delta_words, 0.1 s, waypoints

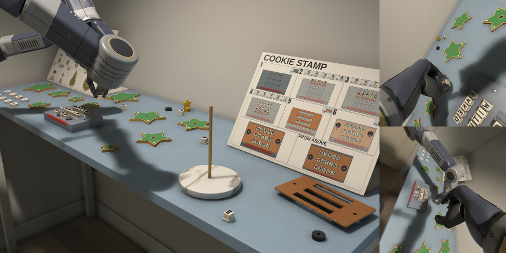R -340 194 1206, 17 98 13, -43 -5 90, 21, tips 15 22 124, 15 72 125, 6 44 74, -10 40 66, -21 39 60. L -318 384 1391, -6 100 5, -94 -4 -33, 4, tips 16 -33 124, 16 -59 125, 7 -46 62, -10 -43 56, -22 -42 51. Base. Camera 473, 0 34 94, 100 0 0

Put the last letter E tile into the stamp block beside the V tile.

R right 63 near 70 tipnear 1 cw 9 tipleft 1 close 1t500500500i500500500m500500499r500500500l500500499 L left 39 near 45 tipaway 1 ccw 12 tipleft 2 close 4t501484495i503516493m500501501r500500500l501501501 B500500500
